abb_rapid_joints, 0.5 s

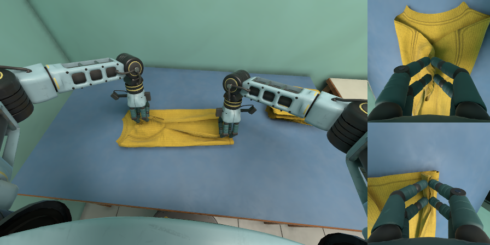R joints 76 28 -94 78 -87 90 43, 451 -134 39, -33 -4 -94, -94 -13 33, 0, tips 18 -9 131, 19 7 132, -19 7 129, -19 -8 128. L joints 86 41 -103 83 -80 84 47, 473 213 66, -26 -4 -97, 96 12 -26, 0, tips 19 11 131, 19 -4 132, -19 0 130, -19 16 130. Torso joints 700. Base. Head 6 56. Camera 125 8 588, 55 5 -83, 10 -100 0
T_ROB_R: MoveAbsJ [75.8,28.0,-94.4,78.5,-87.2,90.5,42.7], vmax, fine, tool0;
T_ROB_R: g_MoveTo 0.0;
T_ROB_R: Set_thumb [18.3,-8.9,130.5];
T_ROB_R: Set_index [18.6,7.0,132.1];
T_ROB_R: Set_middle [-18.6,7.3,128.6];
T_ROB_R: Set_ring [-18.6,-8.5,128.3];
T_ROB_L: MoveAbsJ [85.6,41.4,-102.8,83.3,-80.0,83.8,47.4], vmax, fine, tool0;
T_ROB_L: g_MoveTo 0.0;
T_ROB_L: Set_thumb [18.8,10.6,130.7];
T_ROB_L: Set_index [18.6,-4.4,132.3];
T_ROB_L: Set_middle [-18.6,-0.5,130.2];
T_ROB_L: Set_ring [-18.6,15.9,129.8];
Set_torso [700.3];
Set_base [0.0,0.0,0.0];
Set_head [5.6,56.1];

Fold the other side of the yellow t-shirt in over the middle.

T_ROB_R: MoveAbsJ [75.3,26.6,-94.6,75.6,-87.0,90.6,41.2], vmax, fine, tool0;
T_ROB_R: Set_thumb [18.2,22.2,109.2];
T_ROB_R: Set_index [18.6,-37.1,92.1];
T_ROB_R: Set_middle [-18.6,-28.7,98.7];
T_ROB_R: Set_ring [-18.6,28.0,99.6];
T_ROB_L: MoveAbsJ [83.6,39.0,-103.1,78.5,-80.6,82.4,45.0], vmax, fine, tool0;
T_ROB_L: Set_thumb [18.8,-20.8,109.3];
T_ROB_L: Set_index [18.6,39.5,90.4];
T_ROB_L: Set_middle [-18.6,37.5,93.1];
T_ROB_L: Set_ring [-18.6,-25.8,99.9];
